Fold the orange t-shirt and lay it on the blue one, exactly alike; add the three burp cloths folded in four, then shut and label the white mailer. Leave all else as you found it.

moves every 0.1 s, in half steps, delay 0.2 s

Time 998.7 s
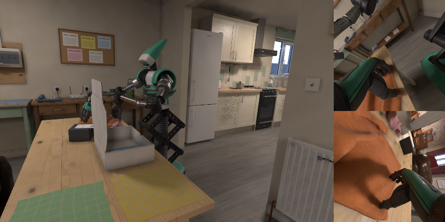C512 R340597601461591487538503407081t515503626i519599626m504597625r487596622l472597606e381554705 L400597620500600500546500411059t515490625i521416626m504417625r488422622l473419609e477555550

Rt500498499
Rt500498499
R500506500i501501499
Ri501500500r500499500
R500504500l500499500
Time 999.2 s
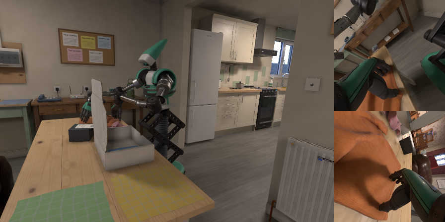C512 R340597601461591487538503407084t515499625i520599626m504597625r487594622l472595607e381554705 L400597620500600500546500411059t515490625i521417626m504417625r488422622l473419609e477555550

Ri502499500m500499500r500498500
Rr500499500
hold
hold
Rt500501500i501498500r500499500
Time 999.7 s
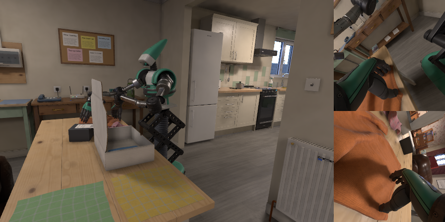C512 R340597601461591487538503407086t515497624i520600625m504596625r487592622l473594607e381554705 L400597620500600500546500411059t515490625i521416626m504417625r488422622l473419609e477555550

R497504498
R491504495l500499501
R485502493m500499500
R481502493t500501500i501498501r500499500
R479504492
R481504493m500499500
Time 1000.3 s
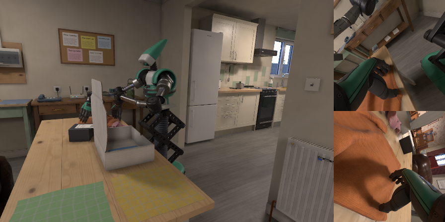C512 R338597600461591487538503408084t515498624i520599625m504595625r488592622l473593608e381554703 L400597620500600500546500411059t515490625i521416626m504417625r488422622l473419609e477555550

R483504494
R481504493
R481504493
R481504493
R481504493
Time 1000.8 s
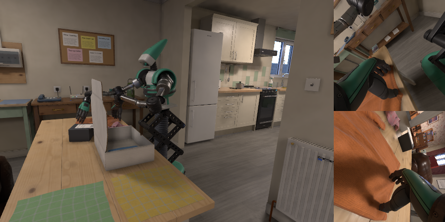C512 R333597598461591487538503408082t515499624i521599625m504594625r488591622l473593608e380552699 L400597620500600500546500411059t515490625i521416626m504417625r488422622l473419609e477555550

R481504493
R480504495
R478504494
R483504494
R490504497
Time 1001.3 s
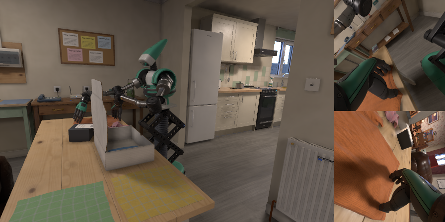C512 R329597597461591487538503408082t515499624i521599625m504594625r488591622l473593608e380551695 L400597620500600500546500411059t515490625i521416626m504417625r488422622l473419609e477555550

hold
hold
R496500500 L500498500
R498482499t500509501i499494501m500497500 L498480499t500491499i500504500m500502500
R503460499t501523500i499487501m500494500 L498456496t501478497i500511499m500506499
R509444496500500500500t502537497i499480501m500490500r500499500l500499500 L498444492500504500500t502465491i500519497m500511498r500501500l500502500
